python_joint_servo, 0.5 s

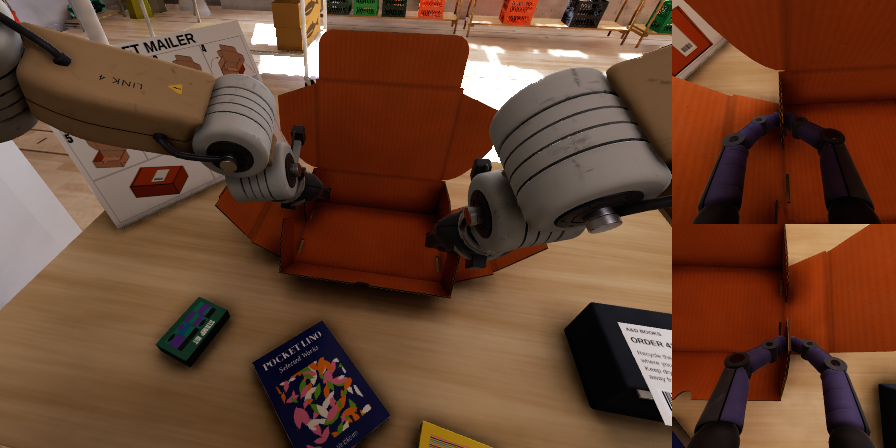R joints 126 4 -117 113 -67 -11 -71, 461 -112 79, 56 -3 -83, -4 -100 1, 0, tips 0 -3 145, 0 10 146. L joints 113 13 -119 96 -55 -29 -101, 578 135 64, 72 -4 -69, -4 -100 0, 0, tips 0 4 145, 0 -9 146. Torso joints 413. Base. Head 9 44. Camera 112 13 446, 71 11 -70, 15 -99 0
right.servo_j([2.200, 0.069, -2.043, 1.972, -1.163, -0.187, -1.241])
right.gripper.move(0.000)
right.move_thumb(0.000, -0.003, 0.145)
right.move_index(0.000, 0.010, 0.146)
left.servo_j([1.964, 0.222, -2.075, 1.680, -0.964, -0.514, -1.763])
left.gripper.move(0.000)
left.move_thumb(0.000, 0.004, 0.145)
left.move_index(0.000, -0.009, 0.146)
torso.move(0.413)
base.move(0.000, 0.000, 0.000)
head.move(0.151, 0.765)

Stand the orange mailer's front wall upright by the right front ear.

right.servo_j([2.134, 0.065, -2.088, 1.837, -1.111, -0.207, -1.363])
right.move_thumb(0.000, 0.019, 0.132)
right.move_index(0.000, -0.020, 0.127)
left.servo_j([1.959, 0.221, -2.076, 1.674, -0.959, -0.506, -1.770])
left.move_thumb(0.000, -0.016, 0.133)
left.move_index(0.000, 0.023, 0.125)
